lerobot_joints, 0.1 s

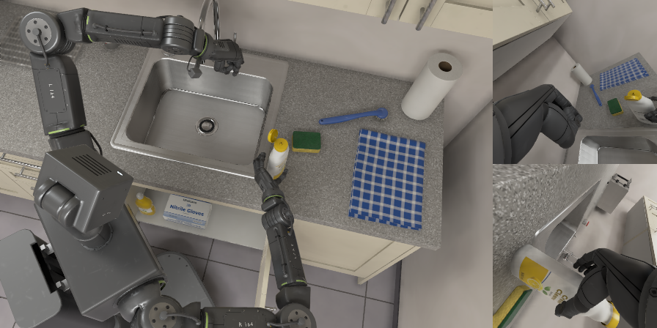R joints 66 35 -91 99 24 -1 -37, 559 49 1017, 86 45 -26, -46 89 0, 68, tips 13 -1 104, 18 79 105, 3 80 105, -10 80 102, -24 83 89. L joints -20 129 39 110 105 -48 35, 522 226 1299, 16 -6 -98, -96 23 -17, 0, tips 18 -38 68, 14 -40 104, 5 -37 62, -9 -34 55, -19 -33 50. Torso joints 793. Camera 167 -354 2165, 25 35 -90, 85 -53 3
{"right_j1.pos": 66.1, "right_j2.pos": 35.2, "right_j3.pos": -91.0, "right_j4.pos": 99.0, "right_j5.pos": 24.1, "right_j6.pos": -1.0, "right_j7.pos": -37.1, "right_grip.pos": 84, "right_thumb_x.pos": 12.9, "right_thumb_y.pos": -0.7, "right_thumb_z.pos": 104.4, "right_index_x.pos": 17.6, "right_index_y.pos": 79.4, "right_index_z.pos": 105.3, "right_middle_x.pos": 3.4, "right_middle_y.pos": 80.5, "right_middle_z.pos": 105.2, "right_ring_x.pos": -10.4, "right_ring_y.pos": 80.4, "right_ring_z.pos": 102.2, "right_little_x.pos": -23.7, "right_little_y.pos": 82.6, "right_little_z.pos": 88.6, "left_j1.pos": -19.5, "left_j2.pos": 128.7, "left_j3.pos": 39.2, "left_j4.pos": 109.6, "left_j5.pos": 104.7, "left_j6.pos": -47.9, "left_j7.pos": 35.2, "left_grip.pos": 0, "left_thumb_x.pos": 18.0, "left_thumb_y.pos": -37.5, "left_thumb_z.pos": 67.7, "left_index_x.pos": 14.4, "left_index_y.pos": -40.2, "left_index_z.pos": 104.5, "left_middle_x.pos": 5.2, "left_middle_y.pos": -36.6, "left_middle_z.pos": 62.2, "left_ring_x.pos": -8.7, "left_ring_y.pos": -33.9, "left_ring_z.pos": 55.3, "left_little_x.pos": -18.7, "left_little_y.pos": -32.9, "left_little_z.pos": 50.4, "t1.pos": 792.9}

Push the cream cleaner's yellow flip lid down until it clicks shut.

{"right_j1.pos": 68.0, "right_j2.pos": 32.4, "right_j3.pos": -92.6, "right_j4.pos": 94.7, "right_j5.pos": 24.8, "right_j6.pos": 0.7, "right_j7.pos": -36.2, "right_grip.pos": 72, "right_thumb_x.pos": 12.8, "right_thumb_y.pos": 5.2, "right_thumb_z.pos": 104.4, "right_index_x.pos": 17.6, "right_index_y.pos": 74.4, "right_index_z.pos": 105.4, "right_middle_x.pos": 3.4, "right_middle_y.pos": 75.5, "right_middle_z.pos": 105.2, "right_ring_x.pos": -10.4, "right_ring_y.pos": 75.4, "right_ring_z.pos": 102.2, "right_little_x.pos": -23.7, "right_little_y.pos": 79.6, "right_little_z.pos": 89.6, "left_j1.pos": -23.7, "left_j2.pos": 128.5, "left_j3.pos": 38.6, "left_j4.pos": 114.7, "left_j5.pos": 96.5, "left_j6.pos": -36.3, "left_j7.pos": 38.7, "left_grip.pos": 0, "left_thumb_x.pos": 18.2, "left_thumb_y.pos": -37.8, "left_thumb_z.pos": 68.1, "left_index_x.pos": 14.1, "left_index_y.pos": -40.9, "left_index_z.pos": 104.9, "left_middle_x.pos": 5.4, "left_middle_y.pos": -36.5, "left_middle_z.pos": 62.7, "left_ring_x.pos": -8.7, "left_ring_y.pos": -33.9, "left_ring_z.pos": 55.2, "left_little_x.pos": -18.6, "left_little_y.pos": -32.5, "left_little_z.pos": 50.6, "t1.pos": 792.9}
